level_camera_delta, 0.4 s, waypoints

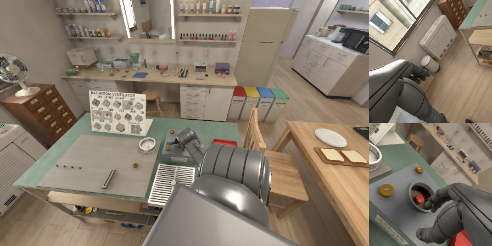R -7 608 488, -1 100 1, -1 -1 100, 39, tips 13 14 104, 20 65 106, 5 64 105, -8 34 55, -18 33 50. L -487 337 -297, 0 100 0, 89 0 -46, 81, tips 13 10 103, 18 -89 104, 3 -90 105, -11 -90 102, -24 -88 86. Base. Head -62 42. Camera 757, 0 67 74, 100 0 0

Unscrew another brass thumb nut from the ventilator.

R546500504499533499501t500500500i500499500m500500500r500500500l500500500 L499501500 B500500500 E500500
